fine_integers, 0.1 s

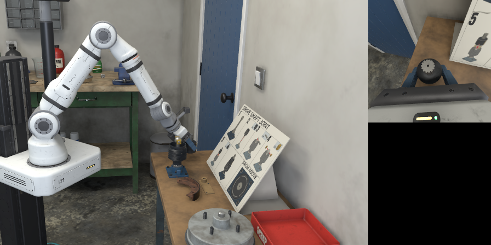R 472 417 65, 34 55 -76, 86 -52 0, 58. Camera 1177 -907 648, -46 83 -30, 87 50 4
47195,41732,6505,-23281,-13153,-8534,5762

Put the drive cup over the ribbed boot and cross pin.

47696,38889,11414,-25540,-10967,-8861,4775
